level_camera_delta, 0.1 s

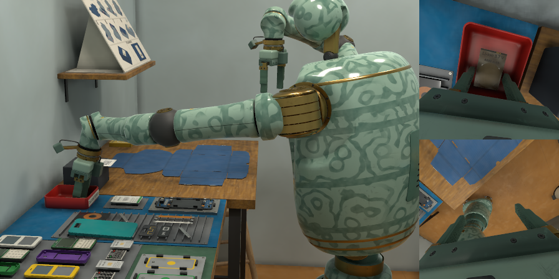R 204 255 1849, 0 100 0, 52 0 85, 110. L -365 531 1552, -24 97 2, 9 0 100, 62. Base. Camera 548, 0 23 97, 100 -1 0

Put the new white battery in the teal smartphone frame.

R500500500 L500499500500500500508 B500500500
